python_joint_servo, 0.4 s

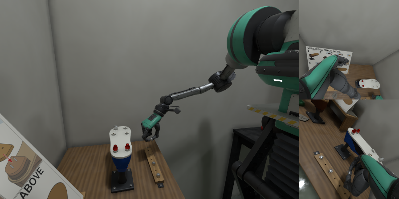R joints -28 47 7 104 61 -42 -25, 351 -374 118, 0 0 -100, 93 38 0, 5, tips 18 32 106, 18 60 108, 7 44 65, -10 41 58, -21 40 53. L joints 71 18 -25 100 57 -106 85, 498 30 646, -4 -73 -68, -93 -22 29, 96, tips 15 12 123, 21 -106 124, 4 -106 125, -13 -107 122, -28 -104 102. Torso joints 428. Base. Camera 514 262 494, -23 -94 -24, -97 23 2
right.servo_j([-0.483, 0.821, 0.127, 1.818, 1.062, -0.741, -0.428])
right.gripper.move(0.005)
right.move_thumb(0.018, 0.032, 0.106)
right.move_index(0.018, 0.060, 0.108)
right.move_middle(0.007, 0.044, 0.065)
right.move_ring(-0.010, 0.041, 0.058)
right.move_little(-0.021, 0.040, 0.053)
left.servo_j([1.233, 0.313, -0.436, 1.738, 0.991, -1.841, 1.489])
left.gripper.move(0.096)
left.move_thumb(0.015, 0.012, 0.123)
left.move_index(0.021, -0.106, 0.124)
left.move_middle(0.004, -0.106, 0.125)
left.move_ring(-0.013, -0.107, 0.122)
left.move_little(-0.028, -0.104, 0.102)
torso.move(0.428)
base.move(0.000, 0.000, 0.000)

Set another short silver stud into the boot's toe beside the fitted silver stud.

right.servo_j([-0.346, 0.738, 0.222, 1.929, 0.694, -0.992, 0.128])
right.gripper.move(0.000)
right.move_thumb(0.017, 0.033, 0.105)
right.move_index(0.019, 0.055, 0.106)
right.move_little(-0.021, 0.041, 0.052)
left.servo_j([1.234, 0.312, -0.438, 1.735, 0.989, -1.840, 1.489])
